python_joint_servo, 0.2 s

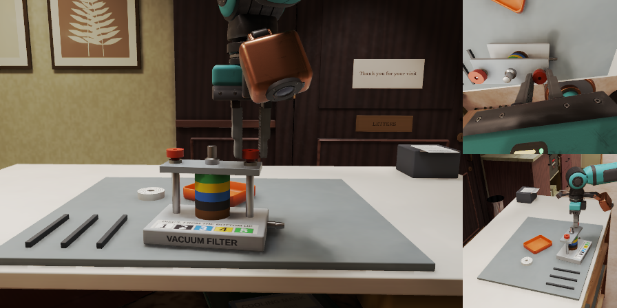R joints 7 4 91 0 86 -163, 693 -75 142, 0 0 -100, -40 -91 0, 26. Base. Camera 219 211 231, 87 -47 -17, -47 -88 0
arm.servo_j([0.120, 0.065, 1.582, 0.003, 1.494, -2.845])
arm.gripper.move(0.026)
base.move(0.000, 0.000, 0.000)

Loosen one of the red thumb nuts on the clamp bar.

arm.servo_j([0.121, 0.065, 1.582, 0.003, 1.495, -2.919])
arm.gripper.move(0.000)
